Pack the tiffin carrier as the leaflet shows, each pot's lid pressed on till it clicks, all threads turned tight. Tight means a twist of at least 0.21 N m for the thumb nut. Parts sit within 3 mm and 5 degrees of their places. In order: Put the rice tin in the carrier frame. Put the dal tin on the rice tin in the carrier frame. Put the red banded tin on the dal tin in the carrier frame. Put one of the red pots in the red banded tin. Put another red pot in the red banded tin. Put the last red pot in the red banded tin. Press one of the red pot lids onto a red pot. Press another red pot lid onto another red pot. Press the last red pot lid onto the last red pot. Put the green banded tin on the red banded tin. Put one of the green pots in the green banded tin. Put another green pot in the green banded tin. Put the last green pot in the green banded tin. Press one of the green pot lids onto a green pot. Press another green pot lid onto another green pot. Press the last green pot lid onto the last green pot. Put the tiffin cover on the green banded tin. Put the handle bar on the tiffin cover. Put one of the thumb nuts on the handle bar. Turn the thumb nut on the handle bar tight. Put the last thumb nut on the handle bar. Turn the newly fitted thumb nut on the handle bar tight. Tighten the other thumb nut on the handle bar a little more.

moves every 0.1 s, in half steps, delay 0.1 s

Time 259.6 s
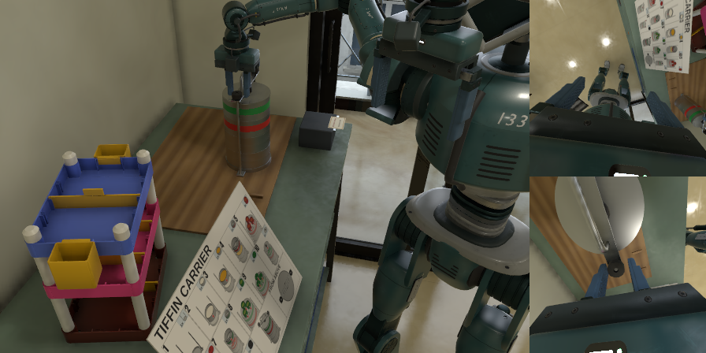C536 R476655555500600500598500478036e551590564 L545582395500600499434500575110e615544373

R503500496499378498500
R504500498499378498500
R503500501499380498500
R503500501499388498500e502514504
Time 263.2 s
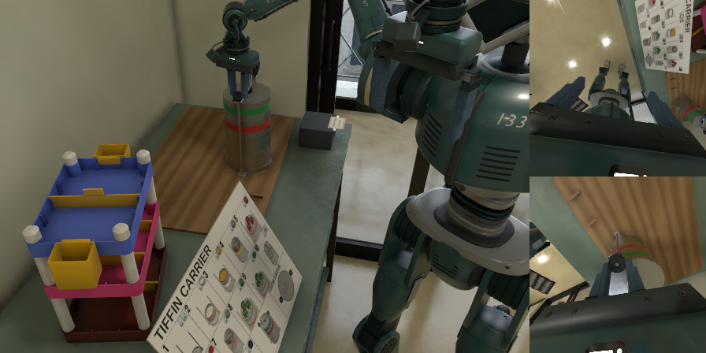C536 R477656555501600500417501556027e545568553 L545582395500600499434500575110e615544373

R496494502501540502500
R498494501501538502500e498490492
R501494502501538502500
R501494502502542504500
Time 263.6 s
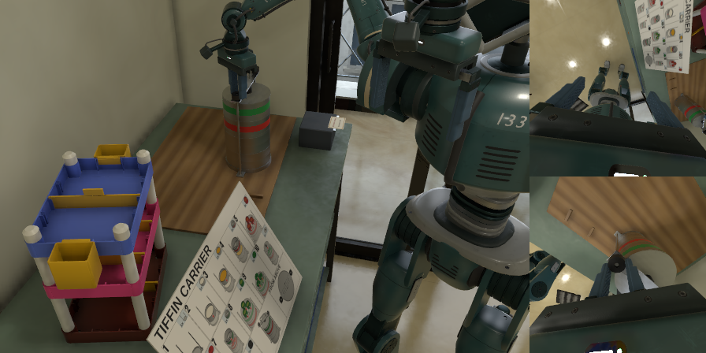C536 R476656554501600499438501578027e543566550 L545582395500600500434500575110e615544373

R501492502502566504500
R501492502501586502500e486474473
R499492503503564501500e490482480
R500494504503528501500
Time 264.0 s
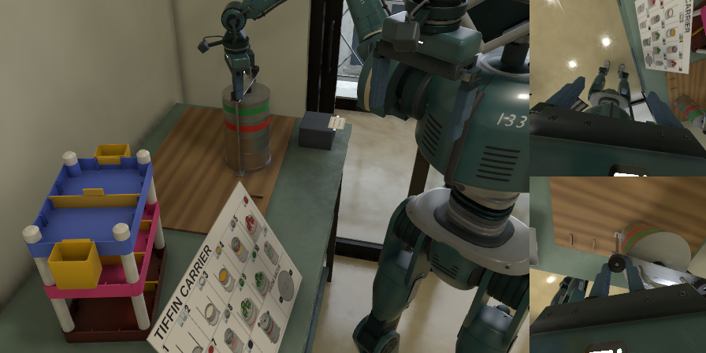C536 R476656554500600499482501598027e541562547 L545582395500600499434500575110e615544373

R502494504
hold
R502500499500500500500
hold
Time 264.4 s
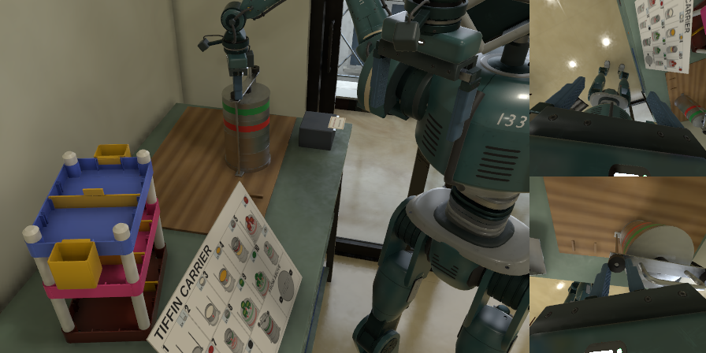C536 R476656554500600499487501599027e540561546 L545582395500600500434500575110e615544373

R503498501
hold
R500500500500500500500
hold
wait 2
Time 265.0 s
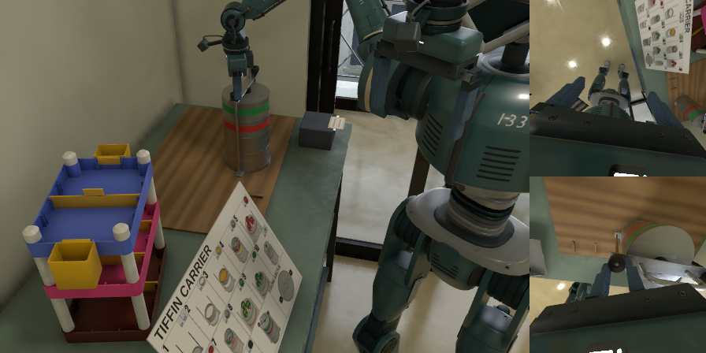C536 R476656554500600499488501599027e539562546 L545582395500600500434500575110e615544373

R501498502500490500510
R504496503502450499509
R505494504502406499500
R503498501501384497500e525532535
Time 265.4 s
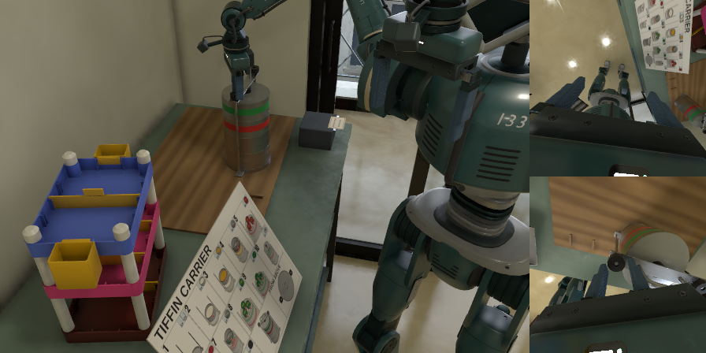C536 R476656554500600500465500594036e541562547 L545582395500600500434500575110e615544373

R500500500501380497500
R499502498499380498500
R500502496499380498500
R502502495499380498500e515536526
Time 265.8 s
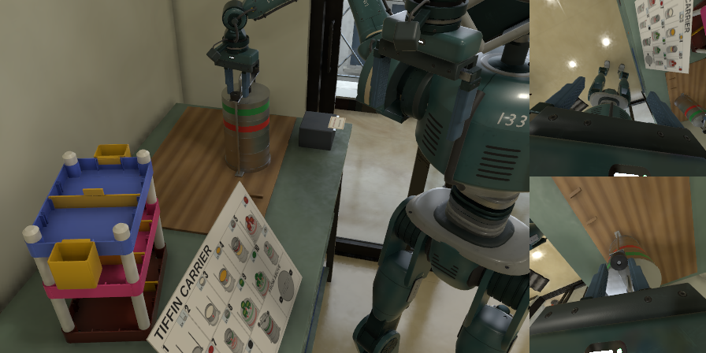C536 R476655555500600500406500534036e545569553 L545582395500600500434500575110e615544373

R503502496501380497500
R504502498501380497500
R505502497500386496500
R506502499500428496500e506522512
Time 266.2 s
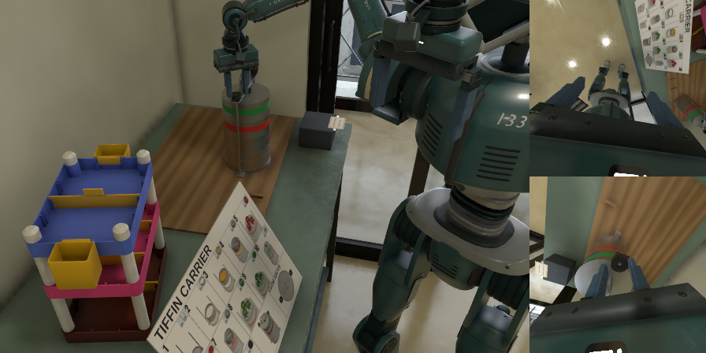C536 R475655555499600500413499451036e548575558 L545582395500600500434500575110e615544373

R504502500499472498500
hold
hold
R504502503502542499485
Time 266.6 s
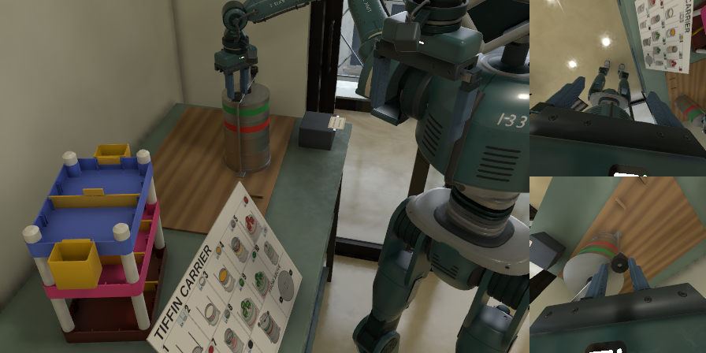C536 R476655554499600499426499433036e548579559 L545582395500600500434500575110e615544373

R504502503502580499500
R504500503500600500500
R505500506500602500500
R504500507500604500500e491474482
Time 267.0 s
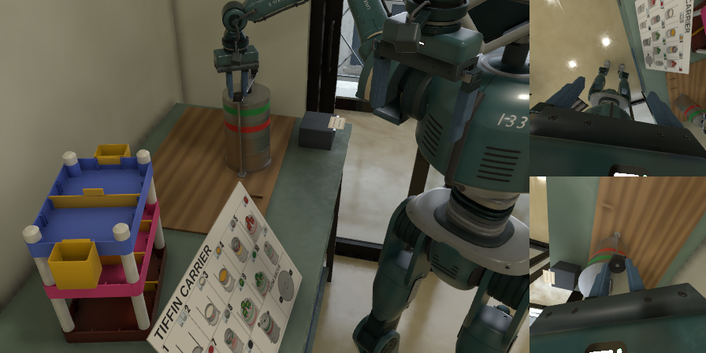C536 R476655554499600500402499480027e547575557 L545582395500600500434500575110e615544373

R501500506501604502493e491476482
R501500506501602502504
R499498507501602502500
R499498507503604501500
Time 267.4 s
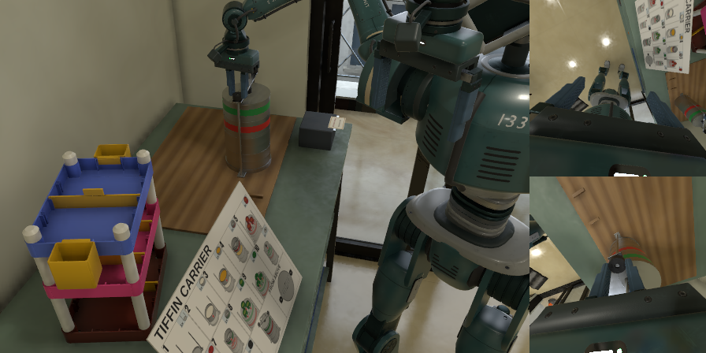C536 R476656554500600499413500549027e545570554 L545582395500600500434500575110e615544373

R499498507503604501500e485470474
R501498506503602501500
R501498506503596501500
R500498509503564501500
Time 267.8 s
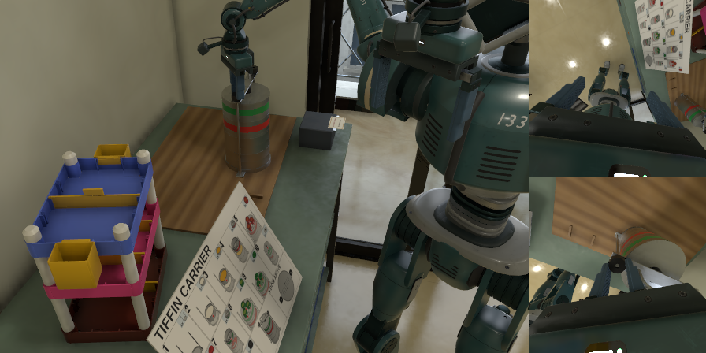C536 R476656553500600499466501594027e542564548 L545582395500600500434500575110e615544373

R500498509
R500498509503508501500
R502498508
R501500502500500500500
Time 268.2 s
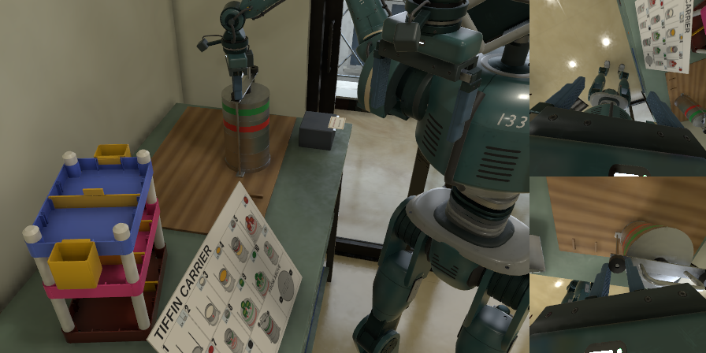C536 R476656553500600499485501599027e540562546 L545582395500600500434500575110e615544373

hold
hold
hold
R500500500500500500500
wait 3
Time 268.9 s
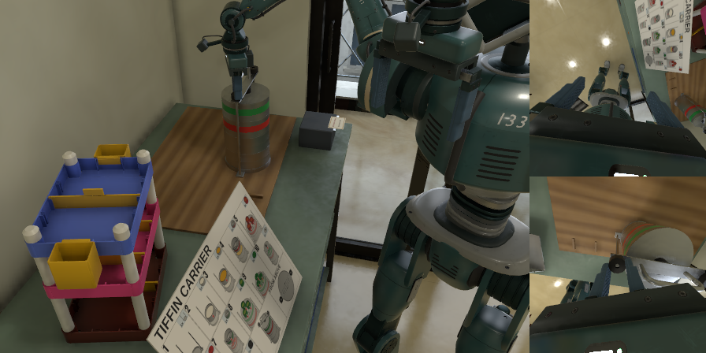C536 R476656553500600499484501599027e540562546 L545582395500600500434500575110e615544373

R501500502500494500510
R502498504503458501509
R501498506503414501500
R502500504502388499500e522532534
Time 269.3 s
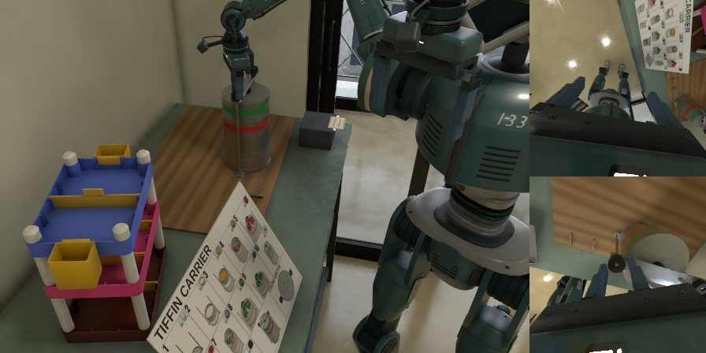C536 R476656554500600500464500593036e541562547 L545582395500600500434500575110e615544373

R501502502501382497500
R499502498501380497500
R499500498501382497500
R501500497499382498500e515536526
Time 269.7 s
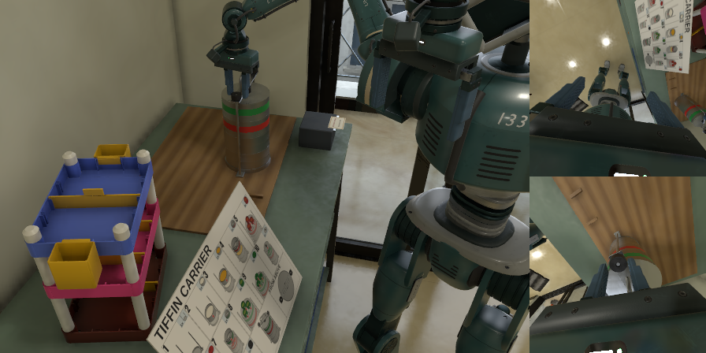C536 R476656554500600500406500534036e545569553 L545582395500600500434500575110e615544373

R502502499499382498500
R502502499499380498500
R502502499501388497500
R504500498501430497500
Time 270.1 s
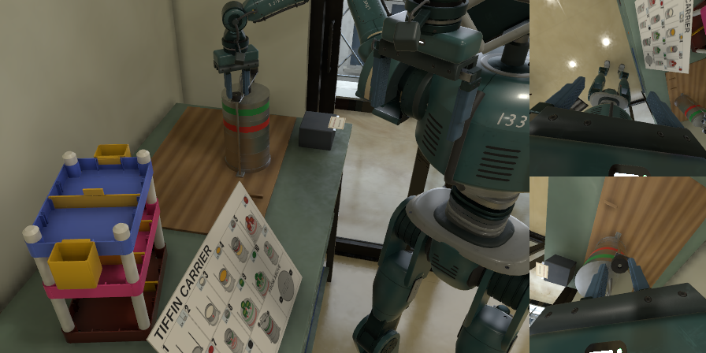C536 R475655554499600500413499451036e547576558 L545582395500600500434500575110e615544373

R504500498499472498500
R503500501500496500500
hold
hold
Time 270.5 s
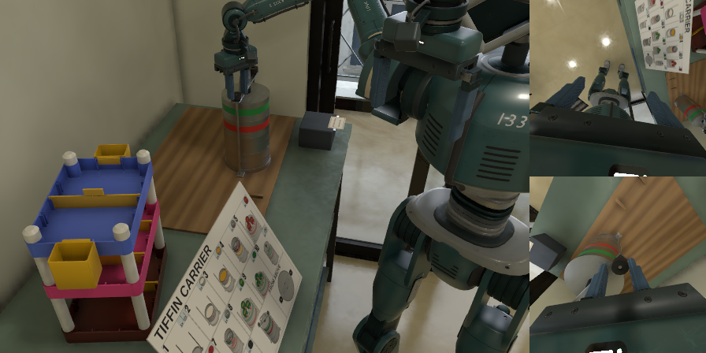C536 R476655554499600500425499434036e548577559 L545582395500600500434500575110e615544373

R501500502500540500485e499496498
R501500502500580500500
R501500502500600500500
R503500505502602499500
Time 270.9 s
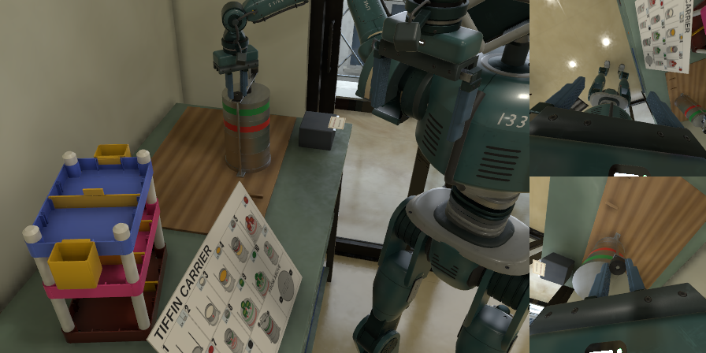C536 R476656553500600499407500464027e547576558 L545582395500600500434500575110e615544373

R501498506501600502500e491474482
R502498508501600502493
R501498506503602501504
R501498506503598501500e489472479
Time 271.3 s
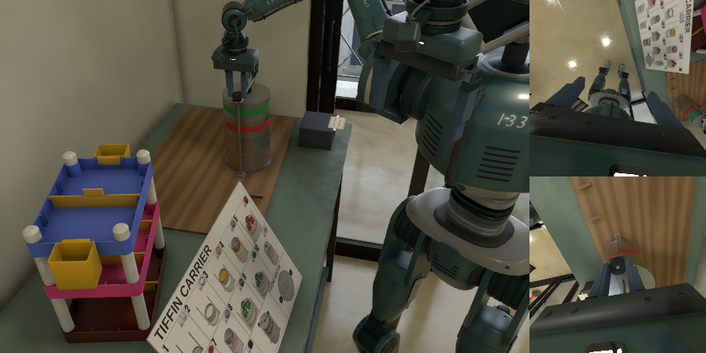C536 R476656553500600499406500534027e545571554 L545582395500600500434500575110e615544373

R501498506503576501500
R501500502500486500500
hold
hold
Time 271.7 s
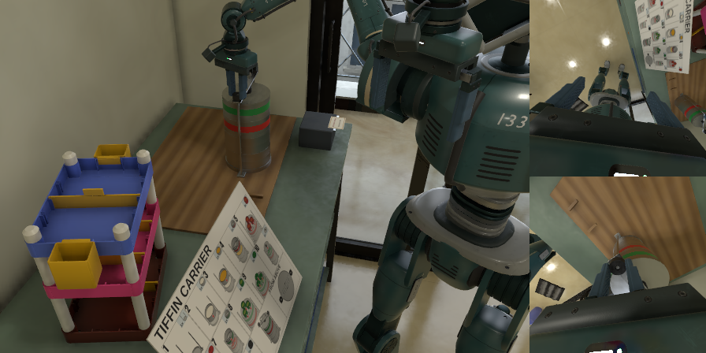C536 R476656553500600499416501554027e544568552 L545582395500600500434500575110e615544373

hold
hold
R501500502500532500490
R499500503501560502500
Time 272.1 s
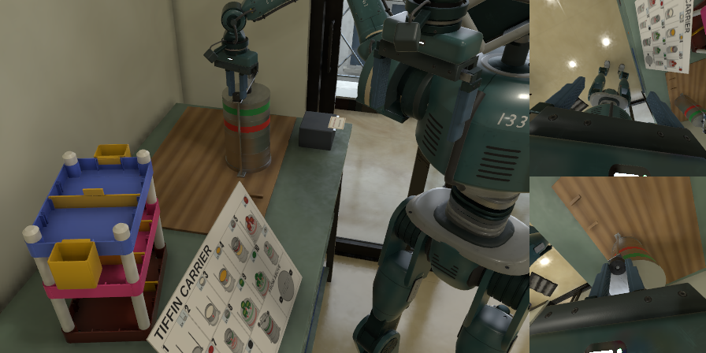C536 R476656553500600499416501554027e544568553 L545582395500600500434500575110e615544373

R499500503501550502500
hold
hold
hold
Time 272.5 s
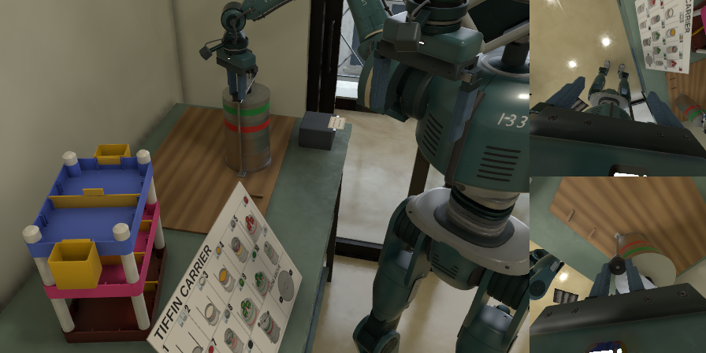C536 R476656553500600499433501574027e543566550 L545582395500600500434500575110e615544373

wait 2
R499500503501532502500
R499500503501556502500
R499500503501546502500
hold
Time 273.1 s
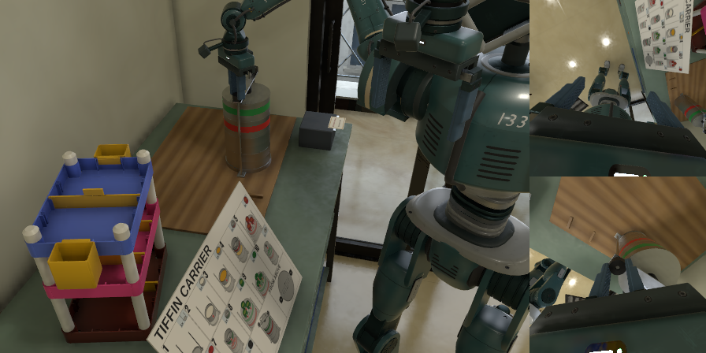C536 R476656553500600499448501585027e542564549 L545582395500600500434500575110e615544373

hold
hold
R499498503500504500515
hold
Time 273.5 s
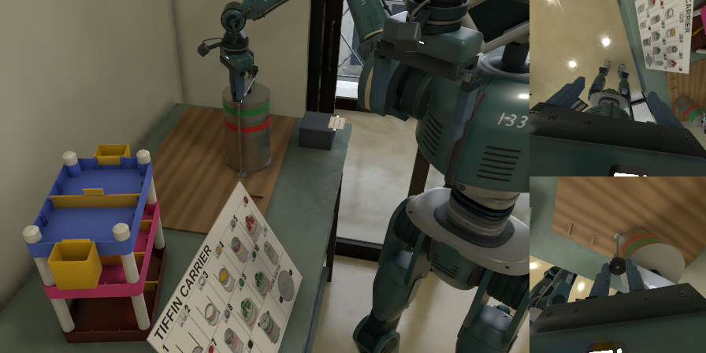C536 R476656553500600499454501589027e541563548 L545582395500600500434500575110e615544373

R500500500
hold
R499486498501498502500
R500462500500494500500
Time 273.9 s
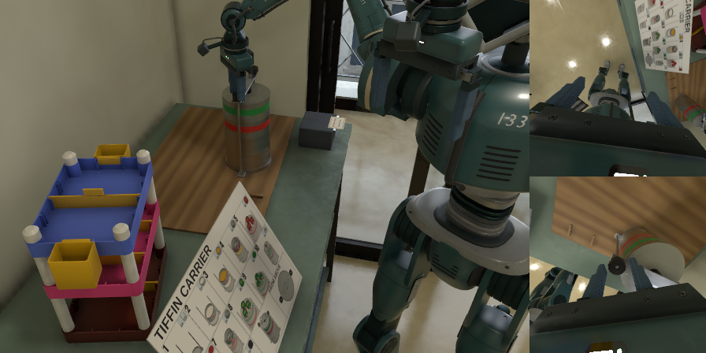C536 R476656553500600499456501590042e541563548 L545582395500600500434500575110e615544373

R504440512500476500500e529496503
R507432530500448500500e535508516
R509434547500428500500e537518524
R510444555501420497500
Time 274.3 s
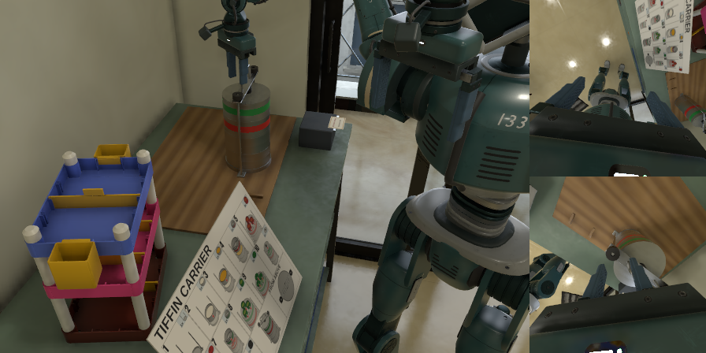C536 R476643557499600499434500575042e547563549 L545582395500600500434500575110e615544373

R511456557501418497500
R513468561501416497500
R516486566501416497500
R517504568499416498500
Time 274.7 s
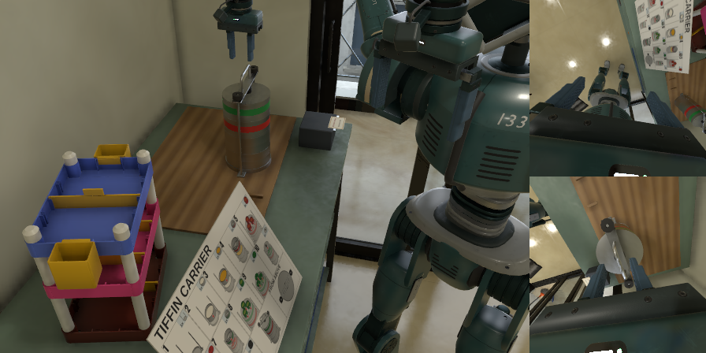C536 R479635570500600500403500525042e551568554 L545582395500600500434500575110e615544373

R517516568500418500500
R519524567500418500500e509546527
R520530569502416499500e507548526
R520534570502418499500
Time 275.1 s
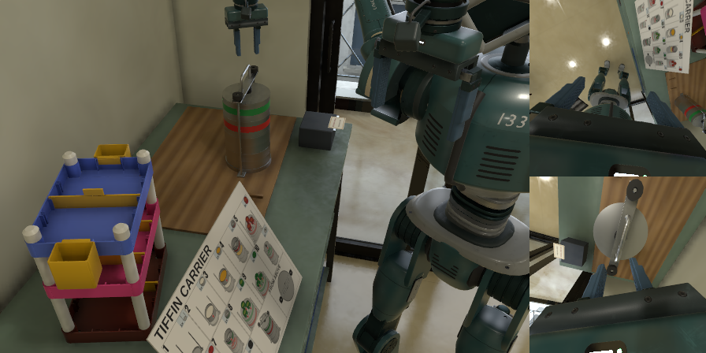C536 R482638584500600499406500466042e553576559 L545582395500600500434500575110e615544373

R517534563502428499500
R515530551500446500500
R508520534500466500500
R504508516502484499500
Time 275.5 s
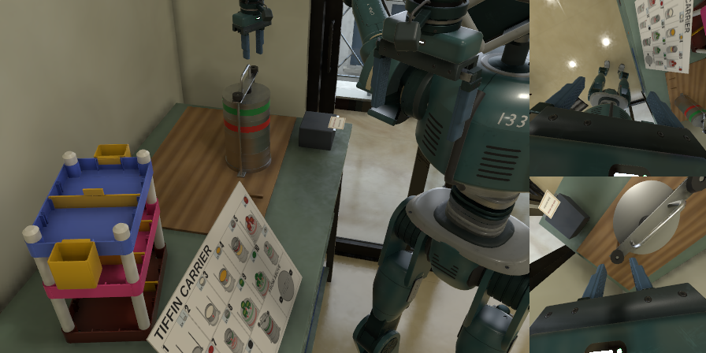C536 R485645596500600499431499428042e553585563 L545582395500600500434500575110e615544373

hold
hold
hold
R498524496
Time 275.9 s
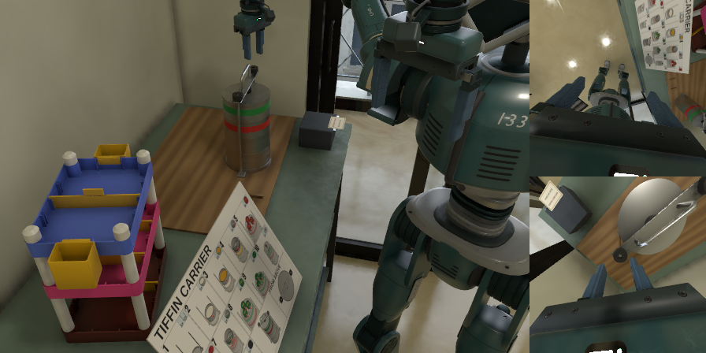C536 R485645598500600500434500425042e552585563 L545582395500600500434500575110e615544373

R496548493
R496554493
R498542496
R499524498
